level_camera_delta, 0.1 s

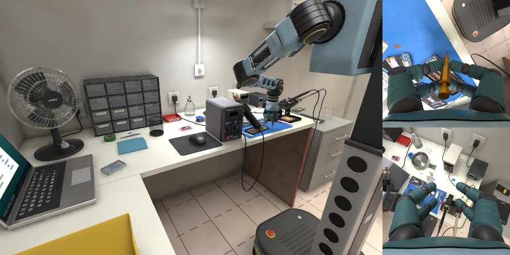R 574 46 1217, -51 77 39, 62 0 79, 35, tips 19 -26 131, 19 26 131, -19 26 131, -19 -26 131. L 438 418 1038, 0 100 0, -14 0 -99, 5, tips 19 10 109, 19 -11 108, -19 -6 108, -19 7 108. Base. Camera 1214, -1 39 92, 100 2 0

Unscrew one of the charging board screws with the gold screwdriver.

R500500500500500500499t500500500m500500500r500499500 L500503500500500500495t500498499i500503498m500501499r500498499 B500500500
